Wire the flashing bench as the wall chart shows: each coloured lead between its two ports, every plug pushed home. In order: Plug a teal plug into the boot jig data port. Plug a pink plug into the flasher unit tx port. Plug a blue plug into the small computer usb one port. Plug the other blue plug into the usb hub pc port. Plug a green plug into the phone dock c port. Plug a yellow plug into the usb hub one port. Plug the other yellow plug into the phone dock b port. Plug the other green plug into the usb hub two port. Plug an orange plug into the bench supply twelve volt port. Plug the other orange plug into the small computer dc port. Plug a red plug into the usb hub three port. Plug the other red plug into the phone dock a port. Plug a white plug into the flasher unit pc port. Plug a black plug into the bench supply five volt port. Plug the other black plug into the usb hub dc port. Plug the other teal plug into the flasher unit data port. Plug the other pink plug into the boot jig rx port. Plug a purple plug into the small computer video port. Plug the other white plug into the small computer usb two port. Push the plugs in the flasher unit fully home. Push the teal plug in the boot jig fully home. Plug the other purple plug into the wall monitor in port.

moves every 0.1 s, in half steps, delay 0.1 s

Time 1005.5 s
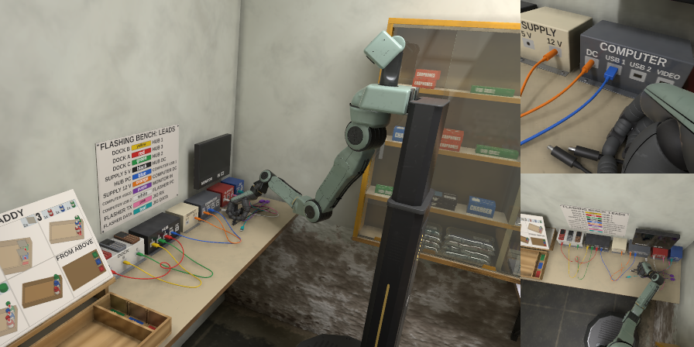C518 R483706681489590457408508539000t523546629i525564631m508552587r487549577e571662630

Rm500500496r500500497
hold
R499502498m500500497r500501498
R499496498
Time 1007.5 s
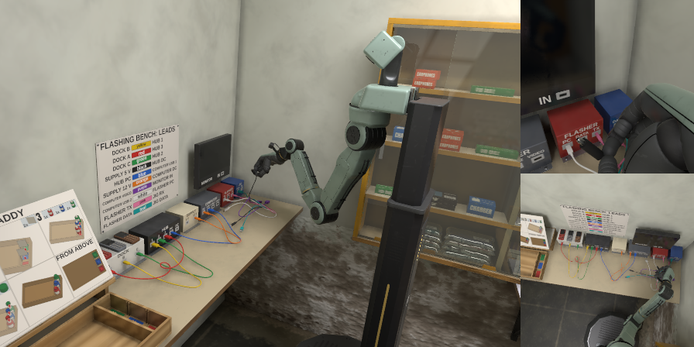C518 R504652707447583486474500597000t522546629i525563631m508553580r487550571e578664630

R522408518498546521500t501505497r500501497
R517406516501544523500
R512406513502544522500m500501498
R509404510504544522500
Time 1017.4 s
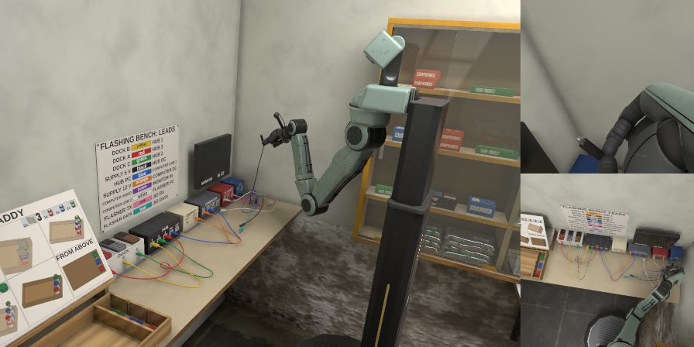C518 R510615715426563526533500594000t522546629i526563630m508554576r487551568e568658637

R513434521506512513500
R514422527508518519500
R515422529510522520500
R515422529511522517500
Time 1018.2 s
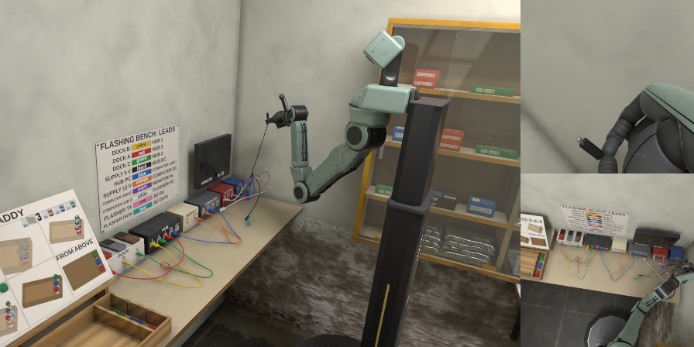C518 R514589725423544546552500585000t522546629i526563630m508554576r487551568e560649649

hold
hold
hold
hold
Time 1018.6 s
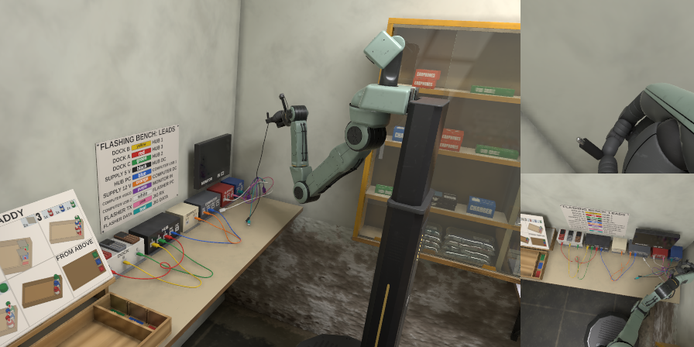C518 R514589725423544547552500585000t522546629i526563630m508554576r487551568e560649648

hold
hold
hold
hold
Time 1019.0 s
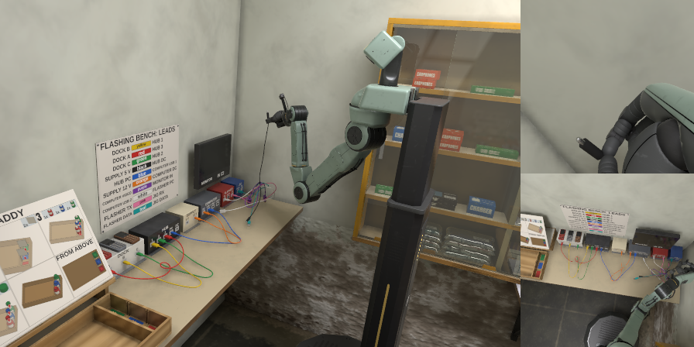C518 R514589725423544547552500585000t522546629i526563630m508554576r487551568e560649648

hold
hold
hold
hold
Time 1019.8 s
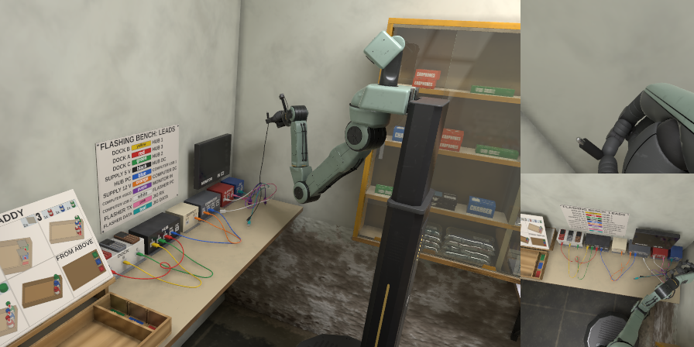C518 R514589725423544547552500585000t522546629i526563630m508554576r487551568e560649648

hold
hold
hold
hold
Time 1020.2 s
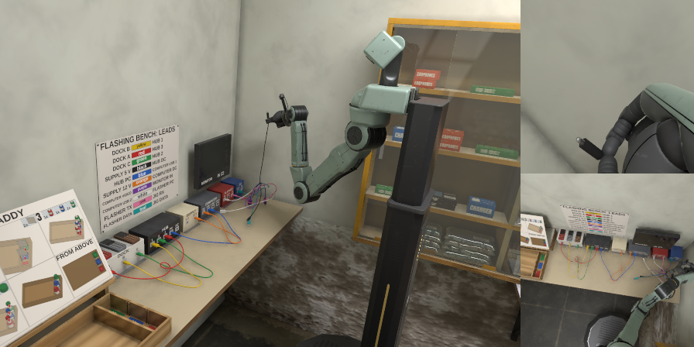C518 R514589725423544547552500585000t522546629i526563630m508554576r487551568e560649648

hold
hold
hold
hold
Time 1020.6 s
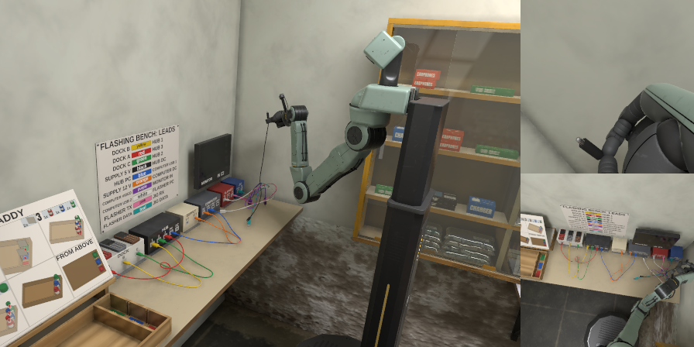C518 R514589725423544547552500585000t522546629i526563630m508554576r487551568e560649648

hold
hold
hold
hold
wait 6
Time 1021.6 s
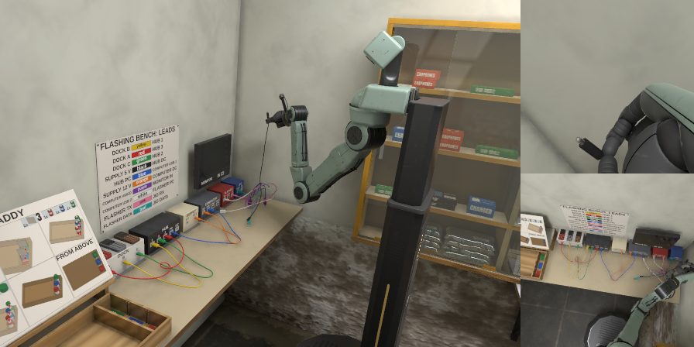C518 R514589725423544547552500585000t522546629i526563630m508554576r487551568e560649648

hold
hold
hold
hold
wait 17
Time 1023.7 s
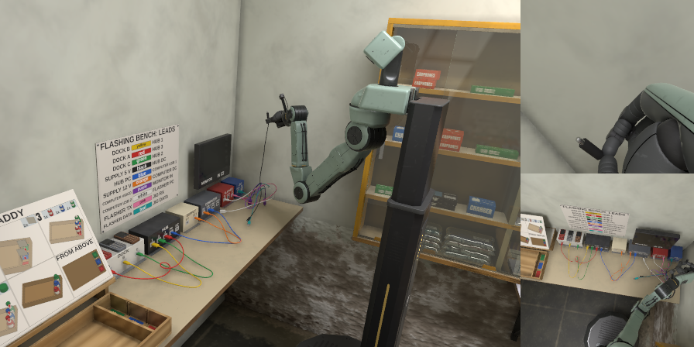C518 R514589725423544547552500585000t522546629i526563630m508554576r487551568e560649648

hold
hold
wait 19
R502460501504508507500
R504422501508516512500
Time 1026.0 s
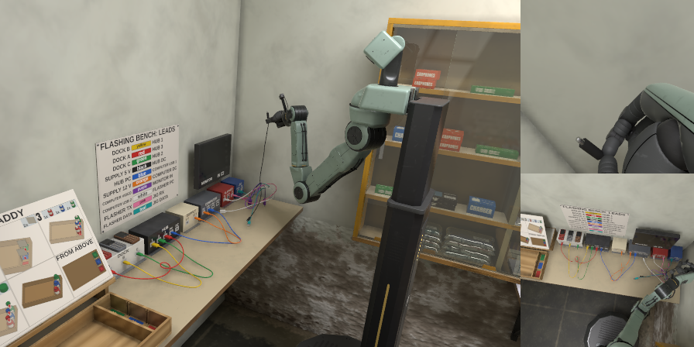C518 R514589725423544547552500585000t522546629i526563630m508554576r487551568e560649648

R506408498510520514500
R503410497512522513500
R501410496512524511500
R500410494512524511500
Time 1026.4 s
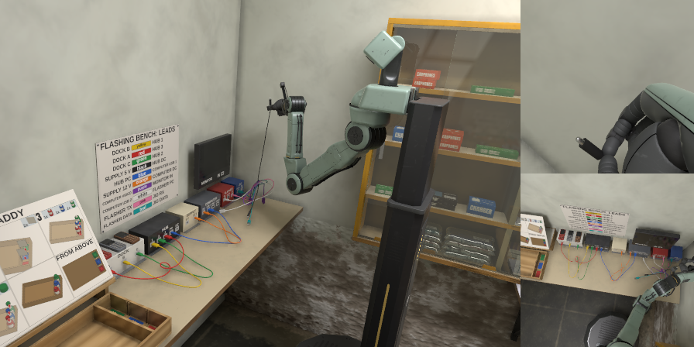C518 R516570725427532560564500577000t522546629i526563630m508554576r487551568e550640653

R499410490509522510500
R498416488506518507500
R498448492505510503500
R499482498
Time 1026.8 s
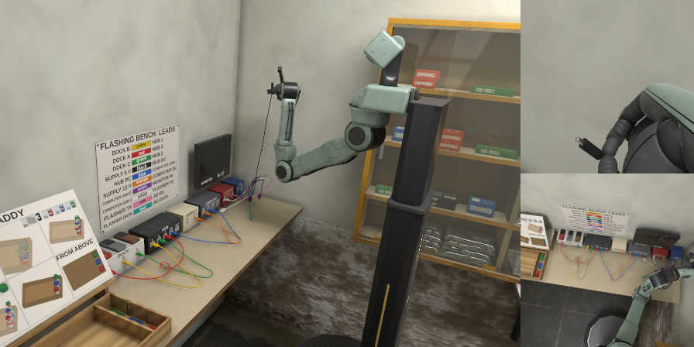C518 R516550724436523573575501566000t522546629i526563630m508554576r487551568e537626655

hold
hold
hold
R499500498
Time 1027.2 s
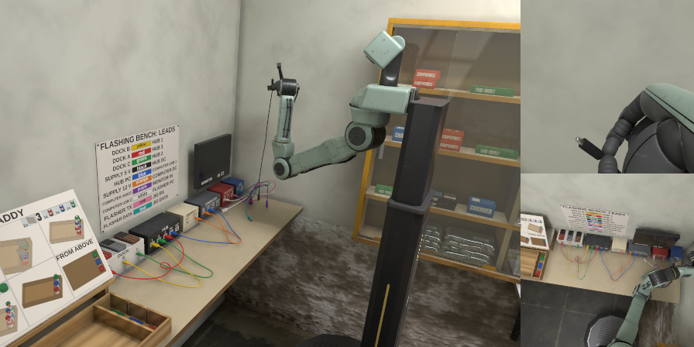C518 R516548724437522574576500565000t522546629i526563630m508554576r487551568e536625655

hold
R499500498
hold
hold
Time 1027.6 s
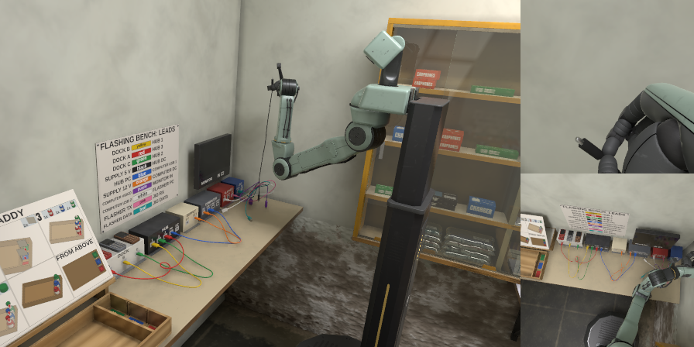C518 R516548724437522574576500565000t522546629i526563630m508554576r487551568e536625654

hold
hold
hold
R502466499509492510500
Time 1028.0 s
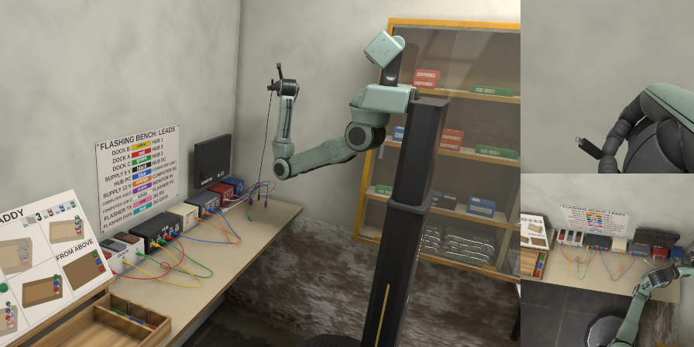C518 R516548724437522574576500565000t522546629i526563630m508554576r487551568e536625654

R504434499520484517500
R503420495520476519500
R500420494516470518500
R498420492510466514500
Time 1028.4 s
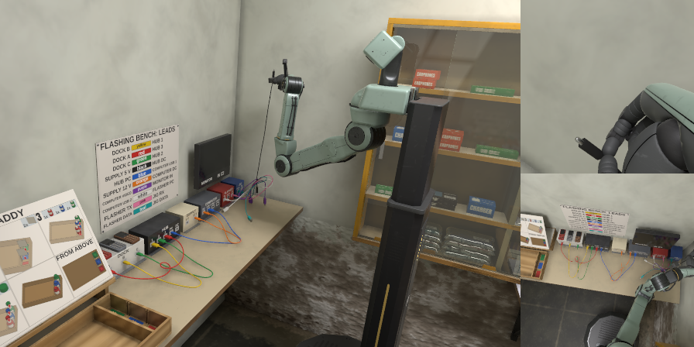C518 R516536723428508568569500573000t522546629i526563630m508554576r487551568e538622659

R497420490506464507500
R497422490503462503500
R499428490501462502500
R499434490500462500500
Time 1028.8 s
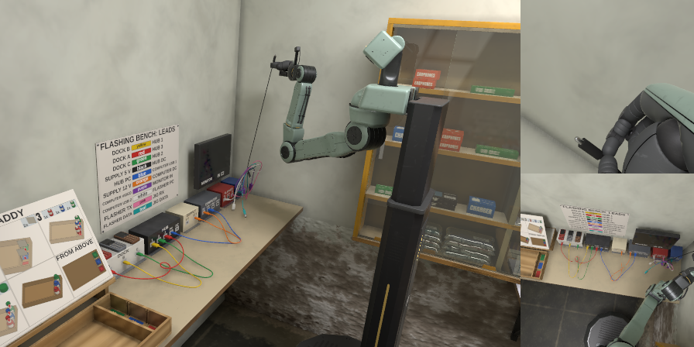C518 R514519721412500548548500588000t522546629i526563630m508554576r487551568e545609673

R499440490502460499500
R499446490502460499500
R499452490500464500500
R500472494500478500500
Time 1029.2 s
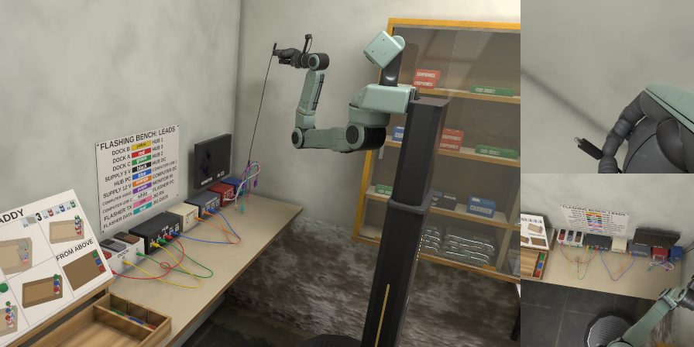C518 R512506717402500521521500598000t522546629i526563630m508554576r487551568e557596685

hold
R498500499500498500500t501505498i500496498r500501499
Rt501503499i500497499m500500501r499500500
Ri500498499m500499503r500499502
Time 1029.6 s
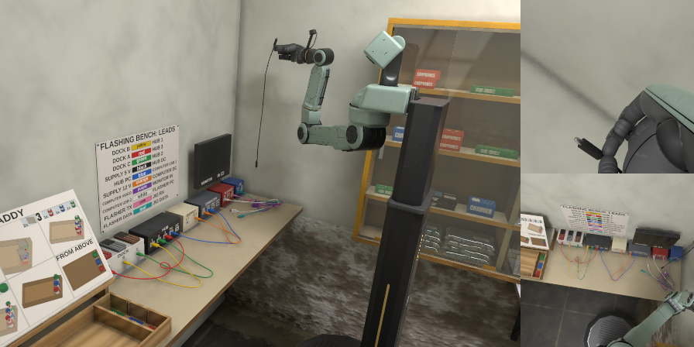C518 R512502716401500512512500599000t522546629i525563630m508554576r487551568e562592688

Rm500499504r500499503
Rm500499504r500499503
Rr500499503
hold
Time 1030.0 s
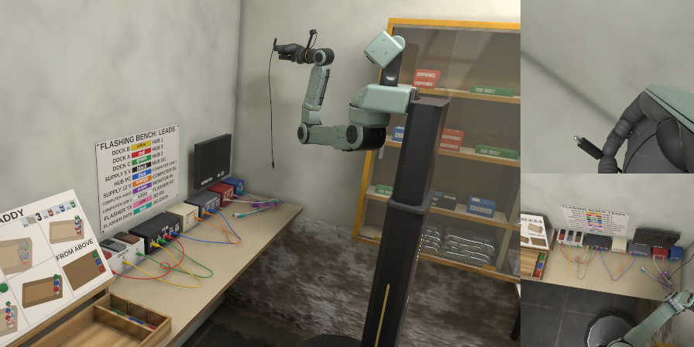C518 R513502716401500512512500599000t522546629i525563631m508553579r486550570e562592688

hold
hold
hold
hold
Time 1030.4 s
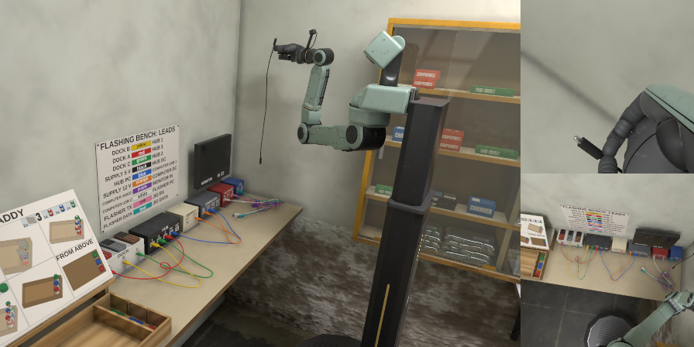C518 R512502716401500512512500599000t522546629i525563631m508553580r486550572e562592688

hold
hold
hold
hold
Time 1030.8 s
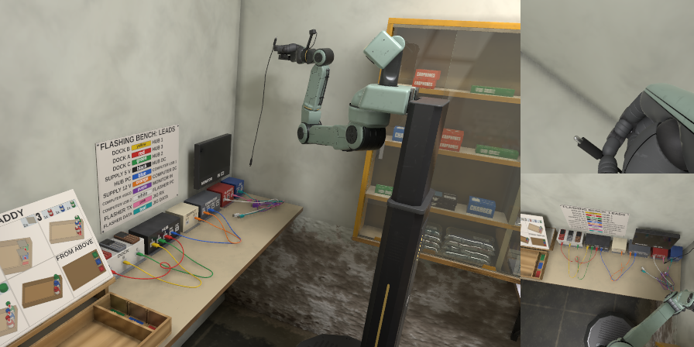C518 R512502716401500512512500599000t522546629i525563631m508553580r486550572e562592688

hold
hold
hold
hold
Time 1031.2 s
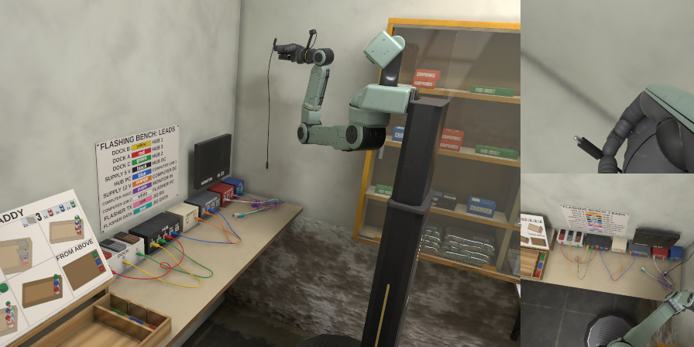C518 R512502716401500512512500599000t522546629i525563631m508553580r486550572e562592688

hold
hold
hold
hold
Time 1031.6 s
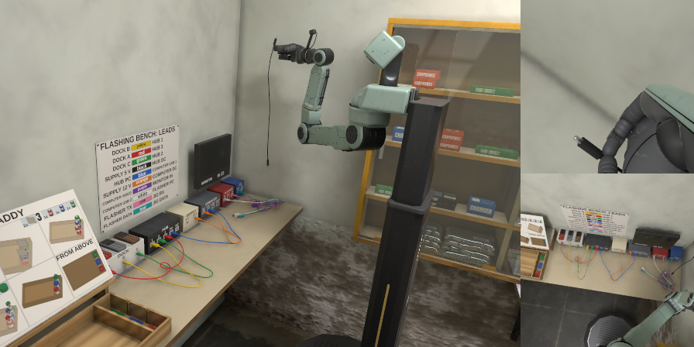C518 R512502716401500512512500599000t522546629i525563631m508553580r486550572e562592688

hold
hold
hold
hold
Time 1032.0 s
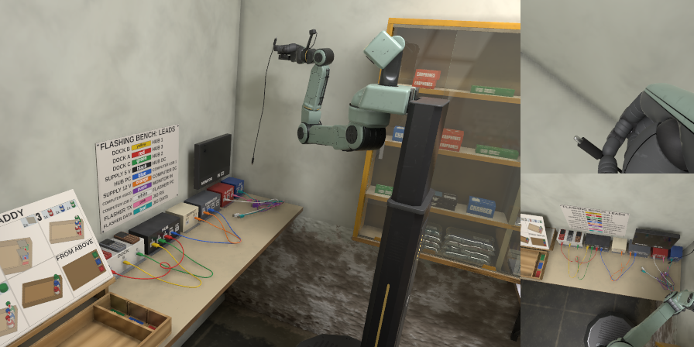C518 R512502716401500512512500599000t522546629i525563631m508553580r486550572e562592688

hold
hold
hold
hold
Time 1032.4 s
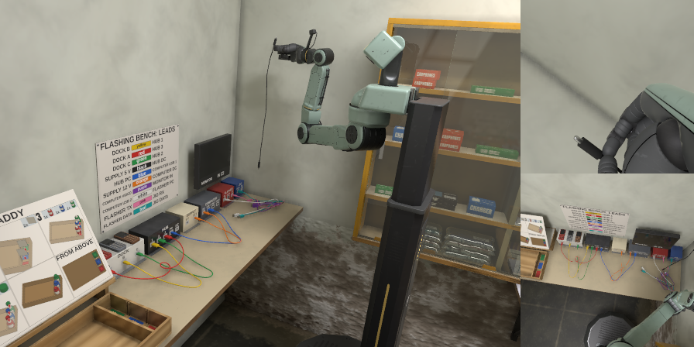C518 R512502716401500512512500599000t522546629i525563631m508553580r486550572e562592688

hold
hold
hold
hold
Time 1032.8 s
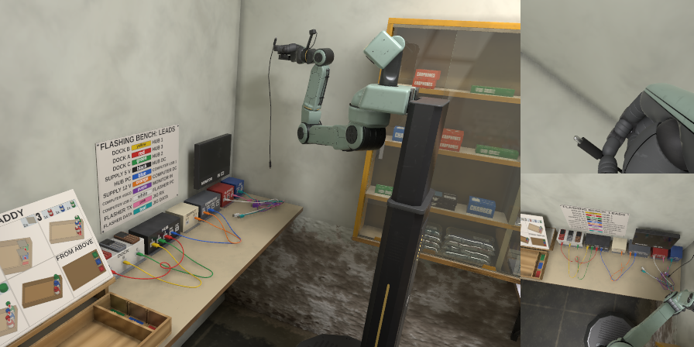C518 R512502716401500512512500599000t522546629i525563631m508553580r486550572e562592688

hold
hold
hold
hold
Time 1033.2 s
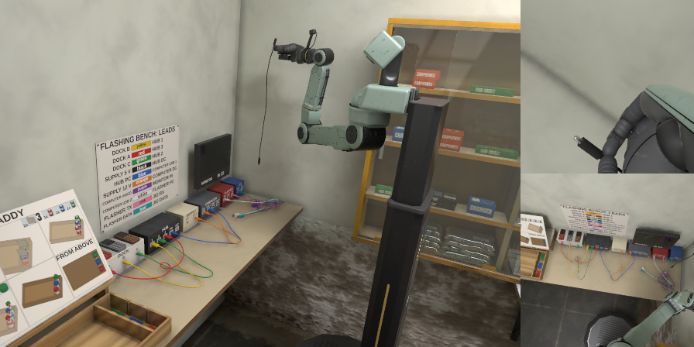C518 R512502716401500512512500599000t522546629i525563631m508553580r486550572e562592688

hold
hold
hold
hold
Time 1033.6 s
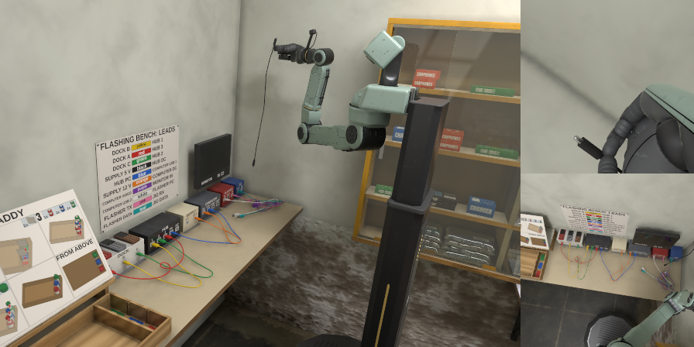C518 R512502716401500512512500599000t522546629i525563631m508553580r486550572e562592688

hold
hold
hold
hold
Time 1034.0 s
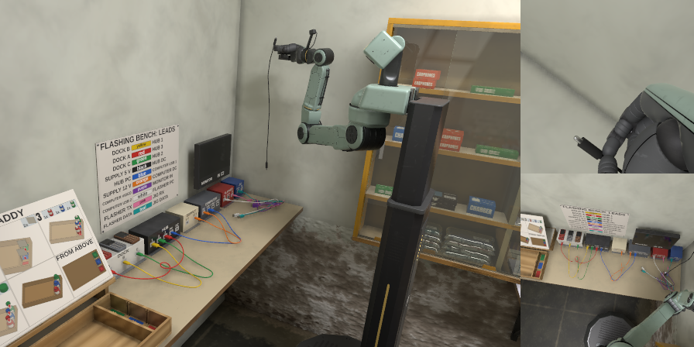C518 R512502716401500512512500599000t522546629i525563631m508553580r486550572e562592688

hold
hold
hold
hold
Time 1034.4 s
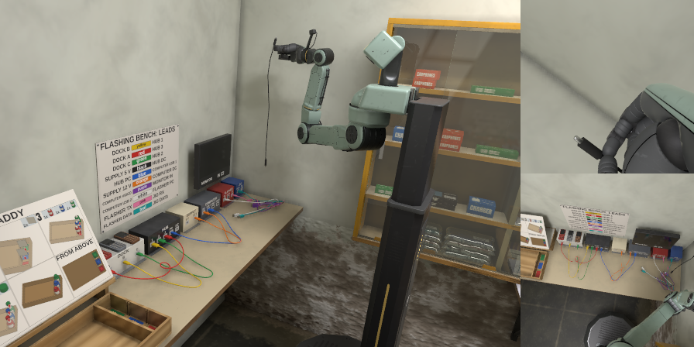C518 R512502716401500512512500599000t522546629i525563631m508553580r486550572e562592688

hold
hold
hold
hold
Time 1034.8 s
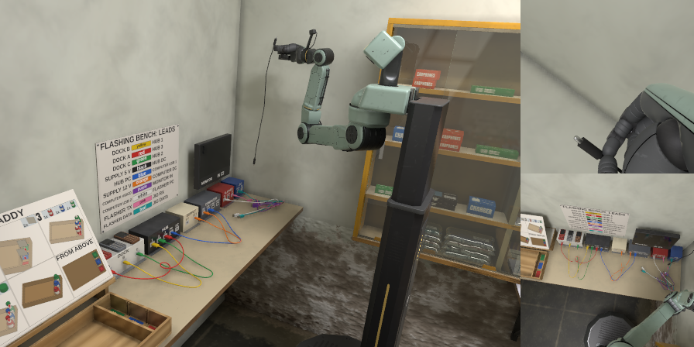C518 R512502716401500512512500599000t522546629i525563631m508553580r486550572e562592688

hold
hold
hold
hold
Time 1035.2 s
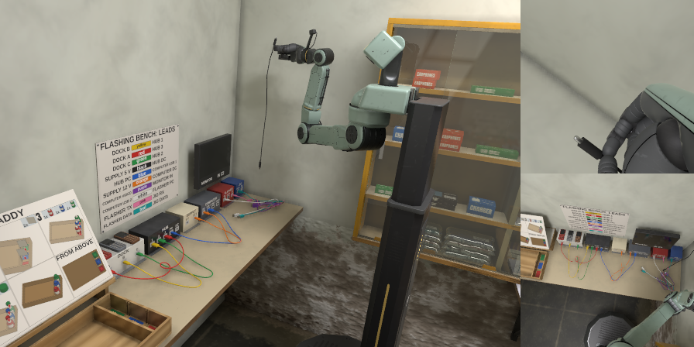C518 R512502716401500512512500599000t522546629i525563631m508553580r486550572e562592688

hold
hold
hold
hold
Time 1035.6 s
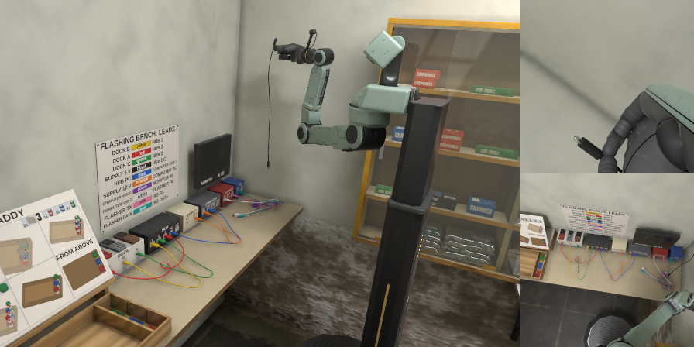C518 R512502716401500512512500599000t522546629i525563631m508553580r486550572e562592688

hold
hold
hold
hold
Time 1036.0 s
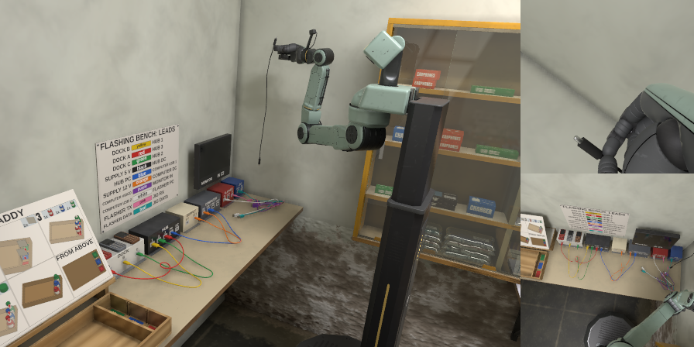C518 R512502716401500512512500599000t522546629i525563631m508553580r486550572e562592688

hold
hold
hold
hold
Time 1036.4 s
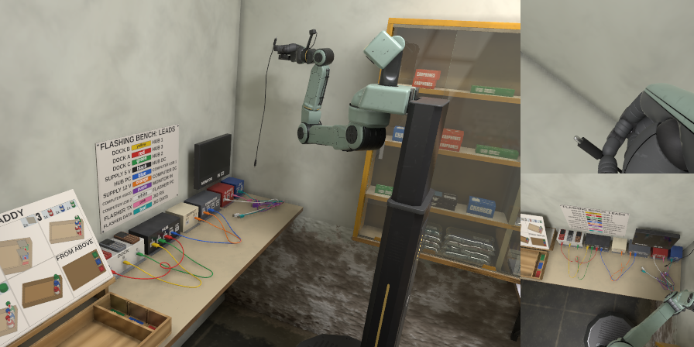C518 R512502716401500512512500599000t522546629i525563631m508553580r486550572e562592688

hold
hold
hold
hold
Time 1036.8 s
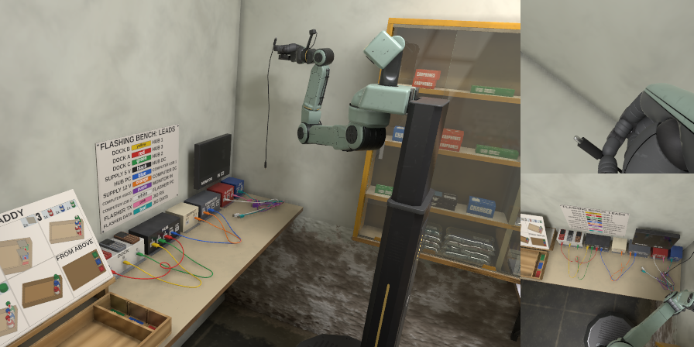C518 R512502716401500512512500599000t522546629i525563631m508553580r486550572e562592688

hold
R482512468502508508500
R464524436503516516500
R454528422502518514500i501497499m500500501
